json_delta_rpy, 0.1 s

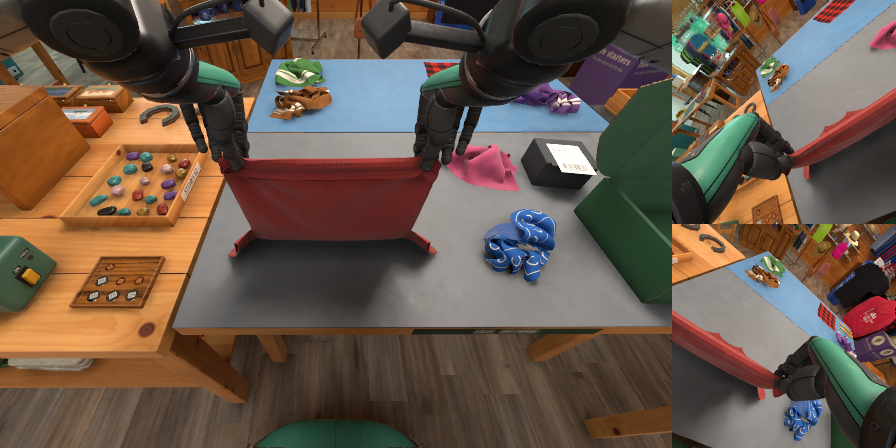R 439 -119 270, 0 0 -100, 100 0 0, 0, tips 15 40 125, 22 52 126, 4 50 126, -12 47 122, -27 49 109. L 441 129 273, 1 0 -100, -100 0 -1, 0, tips 15 -37 125, 21 -50 126, 4 -48 126, -12 -47 122, -27 -49 109. Base. Head 0 43. Camera 134 0 497, 65 0 -76, 0 -100 0

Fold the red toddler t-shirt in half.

{"right": {"position": {"x": -3.2, "y": 0.5, "z": 8.7}}, "left": {"position": {"x": -4.4, "y": -0.2, "z": 8.8}}}
